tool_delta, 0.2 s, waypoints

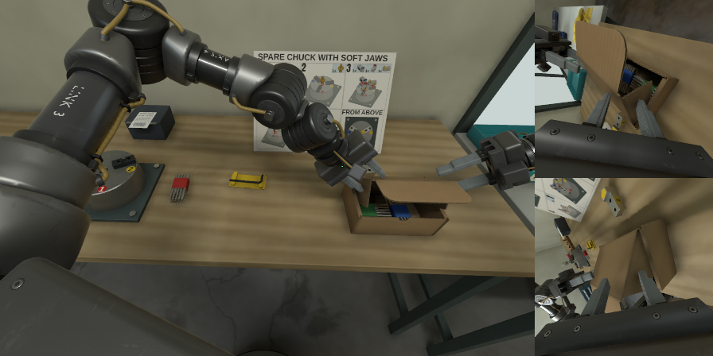R 395 386 356, -76 64 9, 63 76 -16, 51. L 225 393 362, 74 68 4, -67 73 -11, 45. Base. Head 22 47. Camera 528, 0 73 68, 100 0 0

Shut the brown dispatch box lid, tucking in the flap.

R492489464503506503489 L501502495489500501505
